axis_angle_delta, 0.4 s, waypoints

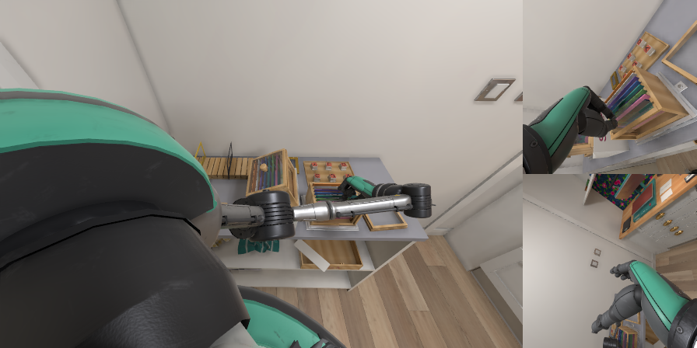R 418 -383 556, 52 86 3, 82 -48 -32, 96, tips 15 -12 123, 21 106 124, 4 106 125, -13 107 122, -28 104 102. L 510 133 154, -24 36 -90, -65 -75 -13, 0, tips 15 -39 125, 16 -52 126, 7 -44 67, -10 -42 59, -21 -39 54. Base. Head 45 46. Camera 57 57 670, 49 49 -72, 71 -71 0

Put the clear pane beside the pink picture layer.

right position: 0.0 0.0 0.0
left position: 0.0 -0.1 -2.7; rotation: -0.94 0.35 -0.07 0.4; thumb: 0.1 -0.7 -0.2; index: 0.0 0.1 -0.1; middle: 0.0 0.0 0.0; ring: 0.0 0.0 0.0; little: 0.0 -0.1 0.0
base: 0.0 0.0 0.0
head: -0.1 0.0
